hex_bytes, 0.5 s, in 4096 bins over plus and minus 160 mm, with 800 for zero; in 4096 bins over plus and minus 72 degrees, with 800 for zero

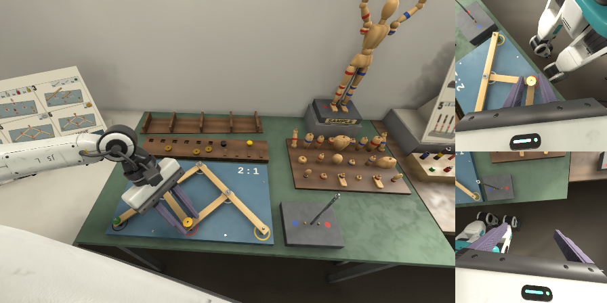R 387 265 30, 0 100 0, 96 0 -28, 128. L -104 496 180, 41 87 -28, -56 0 -83, 38. Base. Head 16 50. Camera 564, 0 76 65, 100 0 0

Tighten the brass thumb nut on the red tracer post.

8008008008008008000007F28068137FC6C27FEB5F800800800800800
